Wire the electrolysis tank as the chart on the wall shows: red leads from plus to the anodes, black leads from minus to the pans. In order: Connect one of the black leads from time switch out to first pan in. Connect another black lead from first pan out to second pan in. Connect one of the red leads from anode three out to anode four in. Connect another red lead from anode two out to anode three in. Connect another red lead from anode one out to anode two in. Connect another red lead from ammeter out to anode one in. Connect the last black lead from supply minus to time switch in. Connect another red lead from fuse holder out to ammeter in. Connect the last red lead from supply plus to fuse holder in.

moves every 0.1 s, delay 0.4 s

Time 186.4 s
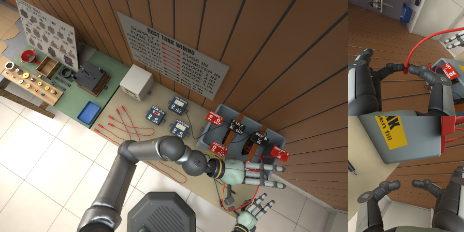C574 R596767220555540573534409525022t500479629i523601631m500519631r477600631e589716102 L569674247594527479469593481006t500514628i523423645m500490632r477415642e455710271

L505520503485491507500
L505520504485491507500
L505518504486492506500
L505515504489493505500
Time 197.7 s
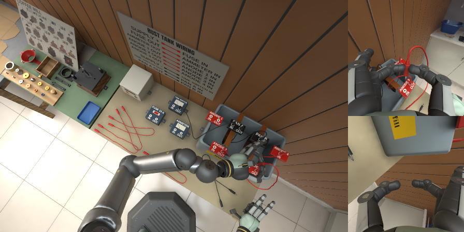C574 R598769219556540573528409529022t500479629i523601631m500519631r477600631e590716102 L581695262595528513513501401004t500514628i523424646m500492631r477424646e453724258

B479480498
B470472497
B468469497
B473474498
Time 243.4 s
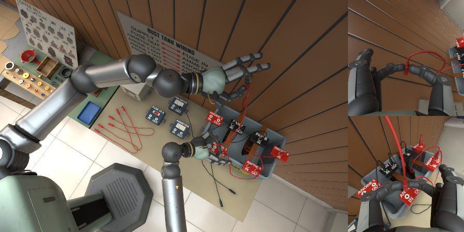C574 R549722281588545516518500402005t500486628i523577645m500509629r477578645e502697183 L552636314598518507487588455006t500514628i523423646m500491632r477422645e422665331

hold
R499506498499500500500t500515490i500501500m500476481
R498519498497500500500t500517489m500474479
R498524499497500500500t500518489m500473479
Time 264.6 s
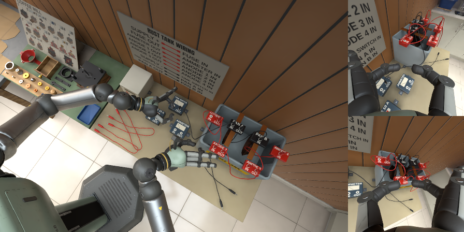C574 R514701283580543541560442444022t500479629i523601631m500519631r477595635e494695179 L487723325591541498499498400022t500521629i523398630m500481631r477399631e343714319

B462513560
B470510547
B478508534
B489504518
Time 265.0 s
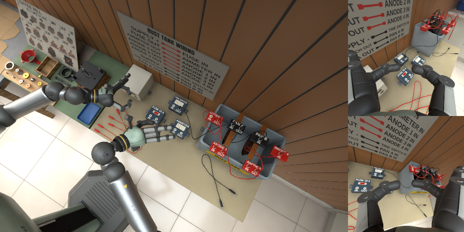C574 R473701304570543557570442458022t500479629i523601631m500519631r477595635e476695198 L438723340590541518520497402022t500521629i523398630m500481631r477399631e299714303

hold
hold
hold
hold
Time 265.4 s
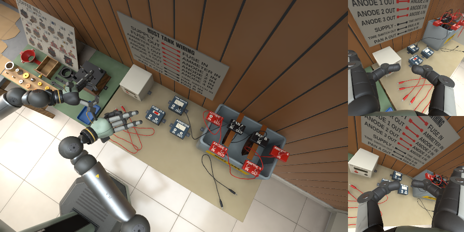C574 R446701311562543565574442468022t500479629i523601631m500519631r477595635e465696206 L407723342587540529533498406022t500521629i523398630m500481631r477399631e279714292

hold
hold
hold
hold
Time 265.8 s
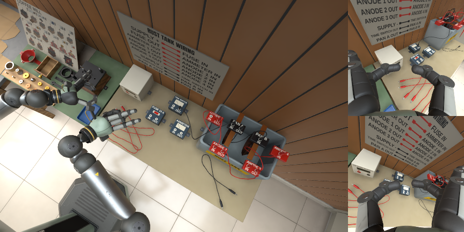C574 R448702313562544565575442468022t500479629i523601631m500519631r477595635e466695206 L408723343586541529533497406022t500521629i523398630m500481631r477399631e278714292

hold
hold
R496505498498499499500 L490499503
R493511499496497498500 L480499510
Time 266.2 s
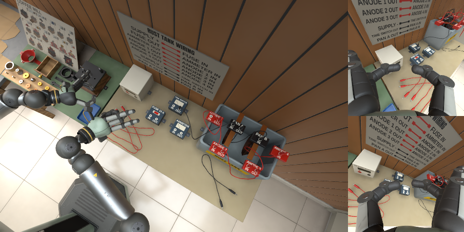C574 R447701312562543565575442468022t500479629i523601631m500519631r477595635e465695206 L407723343586541530533498406022t500521629i523398630m500481631r477399631e278714292

R490515500492493495500 L470499517500501501500
R490515501488490493500 L463499521
R491515500487489493500 L468500518500501501500
R492515500487489493500 L477500513500501501500
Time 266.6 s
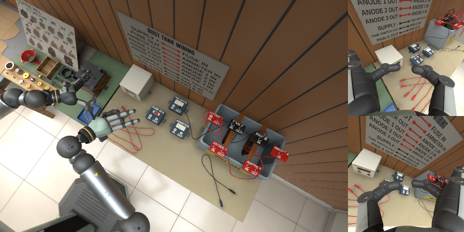C574 R446703312561544565575441470022t500479629i523601631m500519631r477595635e465696206 L405723344586541530533498406022t500521629i523398630m500481631r477399631e275714291

R492515500488489492500 L488499506
R493515500488488492500
R493515499488488492500
R492515499488488493500
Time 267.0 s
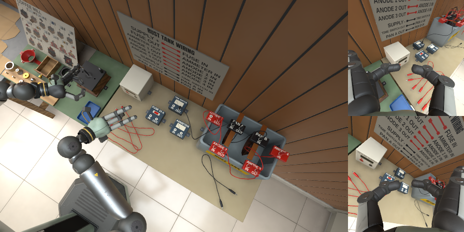C574 R442710313556550566571430492022t500479629i523601631m500519631r477595635e460706205 L391723352586542528532498405022t500521629i523398630m500481631r477399631e267710292

R493511500491490494500
R495509499493492496500
R496507499494493496500
R495508499494492496500
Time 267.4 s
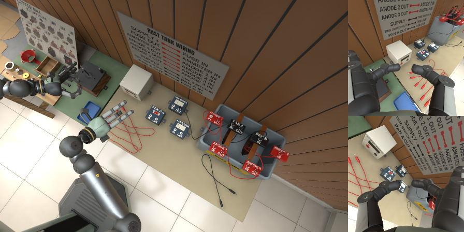C574 R439717313551556565562423518022t500479629i523601631m500519631r477595635e453714203 L389723353586542528532498405022t500521629i523398630m500481631r477399631e266709292

R494510500492490495500
R492514500490488493500
R492515500490486493500
R492515500490485493500
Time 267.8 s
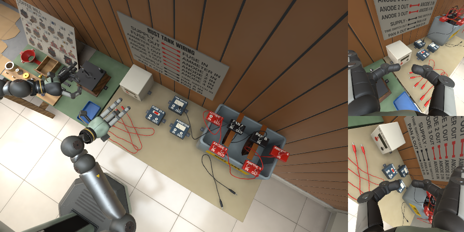C574 R436721313547560565553422534022t500479629i523601631m500519631r477595635e449719201 L389723353586542528532498405022t500521629i523398630m500481631r477399631e266709292

R492515500490486493500
R492514500490486492500
R492515500491485493500
R492514500492485494500
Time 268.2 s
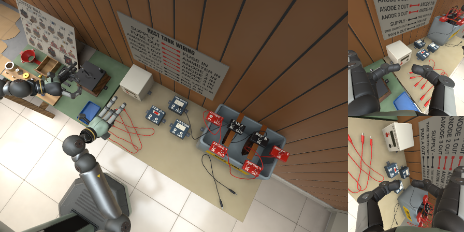C574 R433728314540566564537425555022t500479629i523601631m500519631r477595635e440726200 L389723353586542528532498405022t500521629i523398630m500481631r477399631e266709292

R494512500493488495500
R496508500495491496500
R496507499496492496500
R496508499496491496500
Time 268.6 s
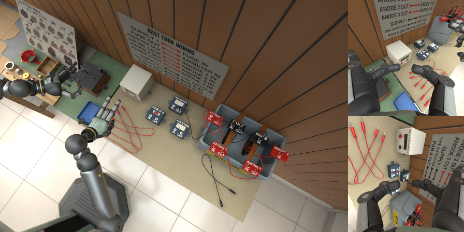C574 R429735314533571562515431571022t500479629i523601631m500519631r477595635e432731199 L389723353586542528532498405022t500521629i523398630m500481631r477399631e266709292

R495510500495489496500
R493513500493486495500
R493514500493485494500
R493515500493485494500
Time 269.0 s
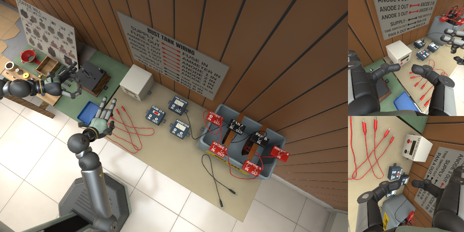C574 R427739315529574560500437578022t500479629i523601631m500519631r477595635e428733199 L389723353586542528532498405022t500521629i523398630m500481631r477399631e266709292

R494512500495487495500
R496509499496489496500
R497507499497491497500
R496508499497491497500
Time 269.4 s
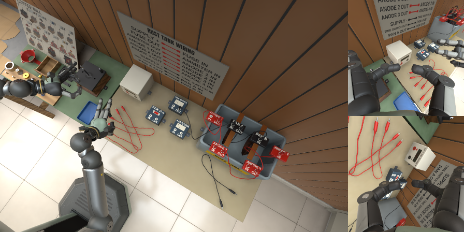C574 R424745315523578558479446581022t500479629i523601631m500519631r477595635e421735200 L389723353586542528532498405022t500521629i523398630m500481631r477399631e266709292

R494511500496488496500
R493513500495485495500
R493515500494483494500
R493515500495482494500
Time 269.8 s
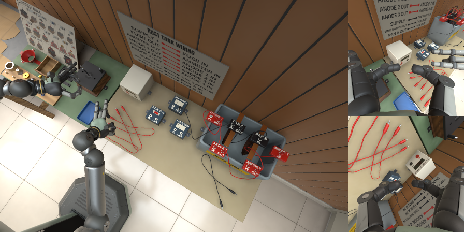C574 R422750316518580557462452579022t500479629i523601631m500519631r477595635e418736201 L389723353586542528532498405022t500521629i523398630m500481631r477399631e266709292

R492515501495482495500
R493516500495482495500
R493515500496483495500
R493514500497483496500
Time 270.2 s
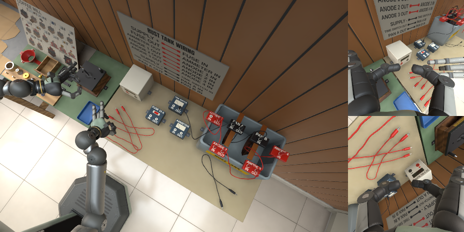C574 R418756316512584554441462572022t500479629i523601631m500519631r477595635e415735203 L389723353586542528532498405022t500521629i523398630m500481631r477399631e266709292

R493515500497482496500
R493516500497482496500
R494516500497481496500
R493515501498481496500
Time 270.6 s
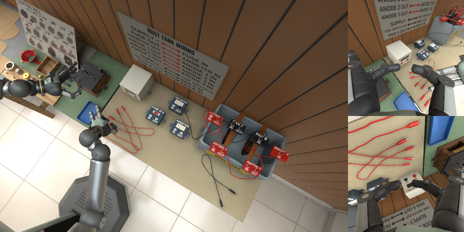C574 R415763317504586550422472555022t500479629i523601631m500519631r477595635e415734205 L389723353586542528532498405022t500521629i523398630m500481631r477399631e266709292

R493516500498482496500
R494516500498482496500
R493516500499481496500
R493516501499481497500
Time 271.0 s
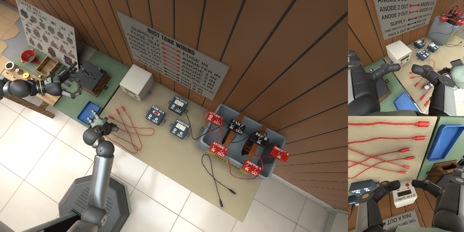C574 R411771317496589546408479532022t500479629i523601631m500519631r477595635e418732208 L389723353586542528532498405022t500521629i523398630m500481631r477399631e266709292

R494516500499481497500
R495515500500481498500
R495515500501481498500
R495515500501482498500
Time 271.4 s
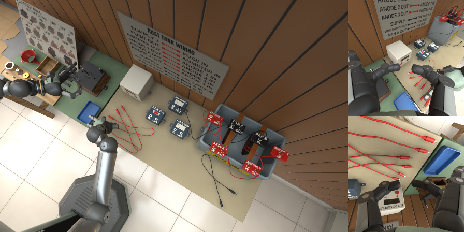C574 R408778318489590542401485505022t500479629i523601631m500519631r477595635e422729212 L389723353586542528532498405022t500521629i523398630m500481631r477399631e266709292

R497513500501486498500
R499509500500490499500
R500504500500494499500
hold
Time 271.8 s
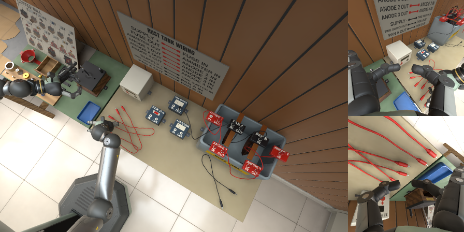C574 R405785319481591537403489477022t500479629i523601631m500519631r477595635e426725215 L389723353586542528532498405022t500521629i523398630m500481631r477399631e266709292

hold
R500498498
hold
hold
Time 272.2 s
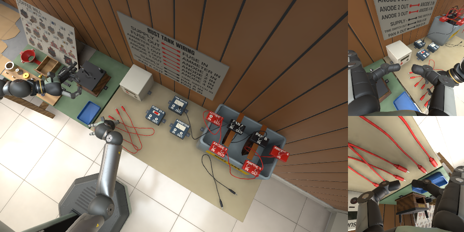C574 R405789319478591534407491465022t500479629i523601631m500519631r477595635e426723218 L389723353586542528532498405022t500521629i523398630m500481631r477399631e266709292

hold
L501499498
hold
L501499498
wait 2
R503517504501501500500
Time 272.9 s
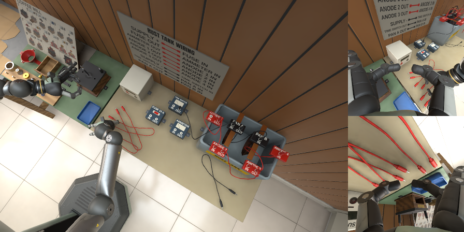C574 R404789319478591535407491465022t500479629i523601631m500519631r477595635e426723217 L389723353586542528532498405022t500521629i523398630m500481631r477399631e266709292

R506533508501502500500
R506533505500502500500
R503522502
R500514499
R500508497
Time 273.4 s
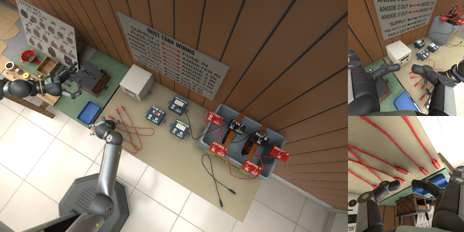C574 R405796321478591535406490466022t500479629i523601631m500519631r477595635e425722219 L389723353586542528532498405022t500521629i523398630m500481631r477399631e267709292

Rt500500502i500502498m500498500r500507494
R499507496t500503502m500495500 L501500500
L501500500
Rm500495500
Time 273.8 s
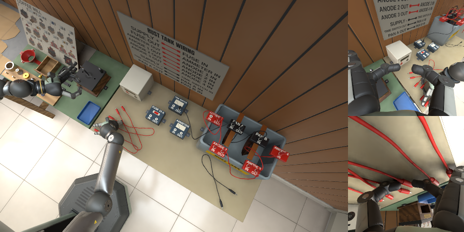C574 R406802322479591536406491467020t500481627i523601631m500519631r477595635e424722220 L389723353586542528532498405022t500521629i523398630m500481631r477399631e267709292

Rm500495500
Rt500502502m500495500
Rt500499502m500495500
Rt500502500i500501499m500493496r500501499
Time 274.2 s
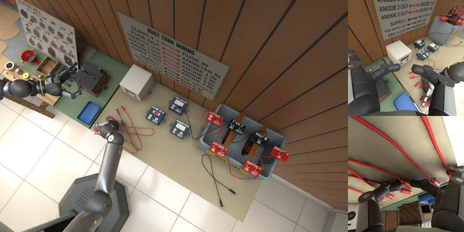C574 R407802322479591536406491467014t500483627i523601631m500515631r477600632e424722221 L390723353586542528532498405022t500521629i523398630m500481631r477399631e267709292

Rt500507498i500498502m500486492r500498501
Rt500511495i500495504m500481487r500495504
Ri500492506m500483489r500494505
Rr500495504
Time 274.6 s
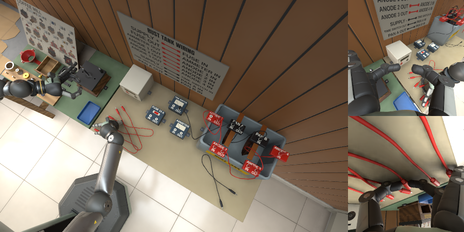C574 R406802322479591536406491467010t500483627i523600631m500511631r477600631e424722221 L389723353586542528532498405022t500521629i523398630m500481631r477399631e267709292

Rt500511496i500494505r500496502
Ri500494505r500497502
Rm500482488
Ri500492506r500495503 Lt500501500m500499500
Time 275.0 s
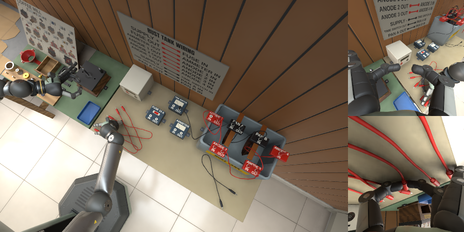C574 R406802322478591536406490467006t500485626i523599632m500509630r477593637e424721221 L390723353586542528532498405022t500521629i523398630m500481631r477399631e267709292

R499502496 Lt500504500m500496500
R499496496
R500488497
R501478498i500493505r500497501
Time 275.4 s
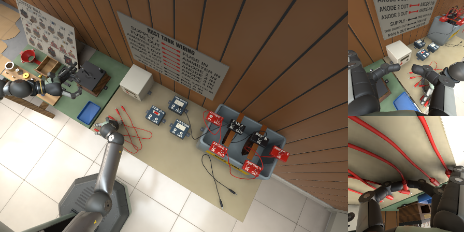C574 R406802322478591535406490467006t500485626i523599633m500509630r477589640e424721221 L390723353586542528532498405022t500521629i523398630m500481631r477399631e267709292

R504466497501503500500t500508496i500493504m500485490e504503494
R509457494501506500500t500504498i500493504m500491494r500496502e505504491
R515455492502511500500t500505498i500494503m500490493r500496502e505506488
R518458493503515501500t500506497i500494503m500488492r500496502
